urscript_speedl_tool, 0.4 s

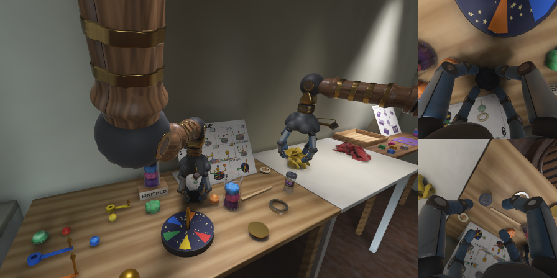R 379 315 758, 0 100 8, -95 2 -33, 90, tips 0 -55 179, 55 0 179, 0 55 179, -55 0 178. L -44 482 682, 0 100 0, -60 0 -80, 57, tips 0 37 179, 39 0 179, 0 -39 179, -39 0 179. Base. Camera 516, 1 33 94, 100 -4 0

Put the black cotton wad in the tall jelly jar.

speedl(in_tool([0.000, 0.000, 0.000, 0.00, 0.00, 0.00]), a=5) # right
rq_move(138) # right
set_thumb([0.000, 0.000, 0.000]) # right
set_index([0.000, 0.000, 0.000]) # right
set_middle([0.000, 0.000, 0.000]) # right
set_ring([0.000, 0.000, 0.000]) # right
speedl(in_tool([0.000, 0.000, 0.000, 0.00, 0.00, 0.00]), a=5) # left
rq_move(202) # left
set_thumb([0.000, -0.008, -0.003]) # left
set_index([-0.007, 0.000, -0.002]) # left
set_middle([0.000, 0.008, -0.004]) # left
set_ring([0.009, 0.000, -0.003]) # left
set_base([0.000, 0.000, 0.000])
